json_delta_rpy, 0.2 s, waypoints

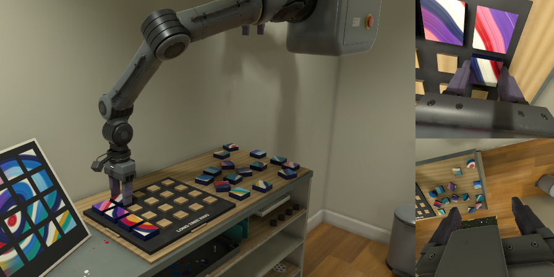R 407 -157 508, 0 0 -100, 0 -100 0, 94. L 361 565 40, 0 0 -100, 100 0 0, 49. Base. Camera -545 1195 577, 63 -71 -31, -75 -66 1

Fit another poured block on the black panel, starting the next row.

{"right": {"position": {"x": 0.0, "y": 0.0, "z": 0.1}}, "left": {"grip": 0.68}, "base": {"forward": 0.0, "left": 0.1, "turn_left": 0.0}}
